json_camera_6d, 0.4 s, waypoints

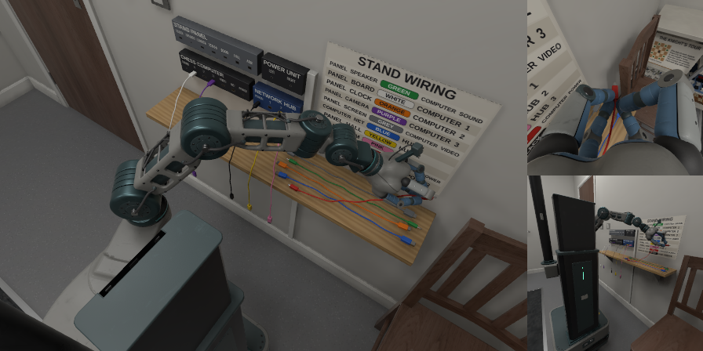R 379 44 861, 82 42 39, -48 87 6, 9, tips 0 -14 157, 21 0 125, 0 14 160, -14 0 160. Base. Camera 1693, 0 -61 -80
{"arm": {"position": [0.379, 0.044, 0.861], "rotation": [0.318, 0.242, -0.917, -0.482, 0.874, 0.063], "gripper": 0.009, "thumb": [0.000, -0.014, 0.157], "index": [0.021, 0.000, 0.125], "middle": [0.000, 0.014, 0.160], "ring": [-0.014, 0.000, 0.160]}, "base": [0.000, 0.000, 0.000]}

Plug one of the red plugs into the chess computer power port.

{"arm": {"position": [0.300, -0.069, 0.806], "rotation": [0.552, 0.098, -0.828, -0.169, 0.986, 0.004], "gripper": 0.000, "thumb": [0.000, -0.014, 0.157], "index": [0.021, 0.000, 0.125], "middle": [0.000, 0.006, 0.157], "ring": [-0.006, 0.000, 0.157]}, "base": [0.000, 0.000, 0.000]}
